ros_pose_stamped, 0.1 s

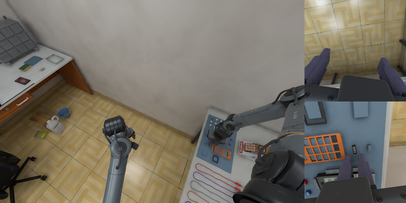R 140 -547 836, 0 0 -100, 91 42 0, 14. L 456 -81 1074, 0 0 -100, 0 -100 0, 94. Base. Camera 213 -49 1729, 43 -39 -82, -68 -74 0
right_pose: {position: {x: 0.1401, y: -0.5470, z: 0.8358}, orientation: {x: -0.538, y: -0.843, z: -0.001, w: 0.000}}
right_gripper: {position: 0.0142}
left_pose: {position: {x: 0.4563, y: -0.0809, z: 1.0740}, orientation: {x: 1.000, y: 0.000, z: 0.000, w: 0.000}}
left_gripper: {position: 0.0940}
base: {forward: 0.0000, left: 0.0000, turn_left: 0.000}

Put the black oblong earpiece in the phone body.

right_pose: {position: {x: 0.1404, y: -0.5457, z: 0.8235}, orientation: {x: -0.538, y: -0.843, z: -0.002, w: 0.000}}
left_pose: {position: {x: 0.4562, y: -0.0807, z: 1.0739}, orientation: {x: 1.000, y: 0.000, z: 0.000, w: 0.000}}
base: {forward: 0.0001, left: 0.0002, turn_left: 0.000}
